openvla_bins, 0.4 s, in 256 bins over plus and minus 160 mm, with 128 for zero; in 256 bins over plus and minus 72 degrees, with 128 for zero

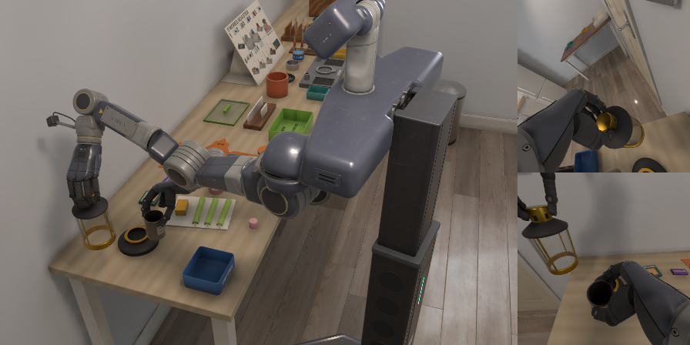R -293 127 1459, -36 93 7, -78 -35 52, 48, tips 14 15 124, 24 78 125, 7 79 125, -10 43 56, -22 42 51. L -441 61 1321, 4 81 58, 14 -58 80, 31, tips 15 -23 124, 22 -70 126, 4 -69 125, -12 -62 122, -27 -64 109. Base. Camera 1882, -4 -81 -59

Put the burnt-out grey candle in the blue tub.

188 150 97 127 113 118 88 129 131 126 128 126 128 127 126 127 128 128 128 128 128 128 128 128 128 128 128 128 43 128 128 128 128 128 128 128 128 128 128 128 128 128 128 128 128 128 128
